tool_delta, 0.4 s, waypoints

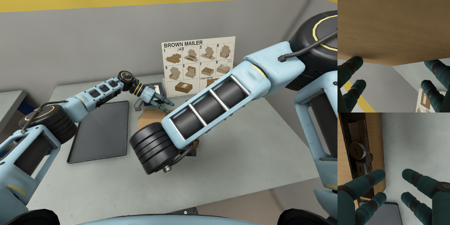R -22 428 162, 1 95 31, -5 32 -95, 21, tips 18 -18 131, 19 19 131, -19 18 131, -19 -19 131. L -6 476 404, 84 48 -25, -19 69 70, 80, tips 19 48 131, 19 -48 131, -19 -48 131, -19 48 131. Base. Head 0 52. Camera 1435, 0 79 61, 100 0 0

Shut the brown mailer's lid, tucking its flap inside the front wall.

R500494506499499499491t500505500i500495500m500495500r500505500 L500500500500500500499t500500499i500502500m500500500r500500500 B500500500
